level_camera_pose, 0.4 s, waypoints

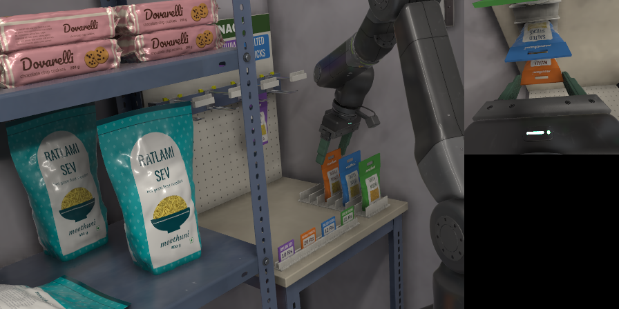R 219 415 1385, -26 93 27, -72 0 -70, 83. Base. Camera 547, -3 27 96, 99 10 0
R555604596474593527428500430083 B500500500

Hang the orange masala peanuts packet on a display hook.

R551588594474593526428500430082
